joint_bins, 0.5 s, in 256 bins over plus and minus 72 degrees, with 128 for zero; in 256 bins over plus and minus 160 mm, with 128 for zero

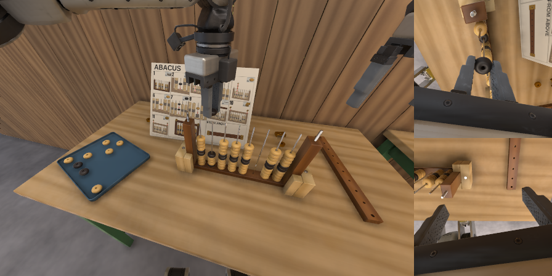R joints 141 64 -111 101 -63 111 -142, 370 -330 286, 0 0 -100, 0 -100 0, 110. L joints 121 10 -100 81 -59 92 -60, 425 -4 232, 0 1 -100, 79 -62 0, 24. Torso joints 319. Base. Head 1 41. Camera 124 1 400, 76 2 -66, 2 -100 0

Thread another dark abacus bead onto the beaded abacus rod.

128 128 128 128 128 128 128 255 127 127 127 129 127 126 129 33 128 128 128 128 128 128
